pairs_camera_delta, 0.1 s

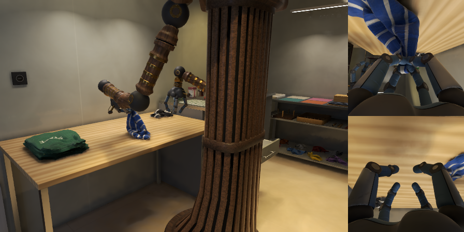R 6 -42 1805, -12 94 32, -99 -10 -6, 60, tips 0 -40 179, 39 0 179, 0 40 179, -39 0 179. L -316 -42 1756, 43 51 74, -85 52 13, 2, tips 0 12 175, 9 2 173, 2 -9 174, -10 3 174. Base. Camera 1319, 0 -98 -22

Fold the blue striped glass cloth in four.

R: position x=-8 y=+6 z=-7 rotation rx=-1.0 ry=+0.8 rz=-1.2 grip=-1 thumb thumb_x=+0 thumb_y=+0 thumb_z=+0 index index_x=+0 index_y=+0 index_z=+0 middle middle_x=+0 middle_y=+0 middle_z=+0 ring ring_x=+0 ring_y=+0 ring_z=+0 | L: position x=-17 y=+15 z=+19 rotation rx=-0.6 ry=-0.7 rz=+0.6 grip=-2 thumb thumb_x=+0 thumb_y=-22 thumb_z=-16 index index_x=-32 index_y=-1 index_z=-26 middle middle_x=-2 middle_y=+33 middle_z=-28 ring ring_x=+33 ring_y=-3 ring_z=-28 | base forward=+0 left=+0 turn_left=+0.0
